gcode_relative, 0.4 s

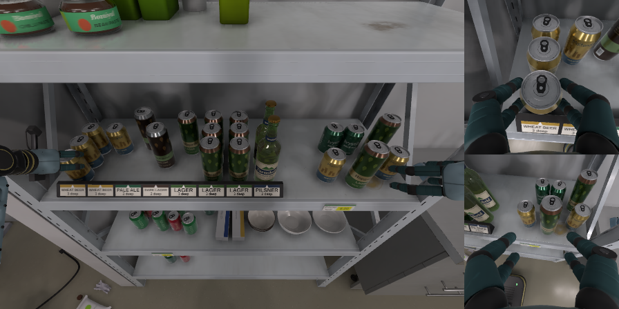R 415 -404 208, 70 9 -71, 14 -99 0, 75, tips 19 -46 131, 19 46 131, -19 46 131, -19 -45 131. L 563 504 97, 70 4 -71, 5 -100 -1, 52, tips 19 33 130, 19 -34 131, -19 -35 131, -19 34 131. Base. Head 0 45. Camera 132 -1 556, 71 0 -71, 0 -100 0

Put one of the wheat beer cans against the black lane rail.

T1 G91 G1 X0.5 Y-0.2 Z-0.2
T2 G91 G1 X0.2 Y0.0 Z0.3 A0.0 B0.0 C0.0 S50.0
T2 M100 (thumb) 0.4 16.3 2.7
T2 M100 (index) 0.0 -24.6 5.7
T2 M100 (middle) 0.0 -24.3 5.5
T2 M100 (ring) 0.0 25.9 5.7
